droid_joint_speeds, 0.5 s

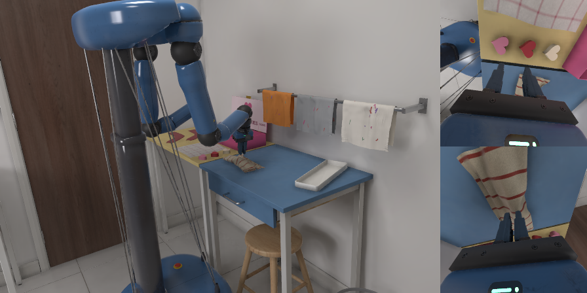R joints -27 11 92 12 -93 -52, 466 33 866, 5 26 -96, -99 17 0, 11. L joints 4 -9 121 1 -106 -94, 389 236 897, 9 0 -100, 100 0 9, 40. Torso joints 737. Base. Camera -519 -1444 1431, 48 83 -29, 85 -52 -7

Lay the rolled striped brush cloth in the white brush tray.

[-0.02, 0.01, -0.02, -0.02, -0.02, 0.01, 0.73, 0.00, 0.00, 0.00, 0.00, 0.00, 0.00, 0.57, 0.000, 0.000, 0.000, 0.000]
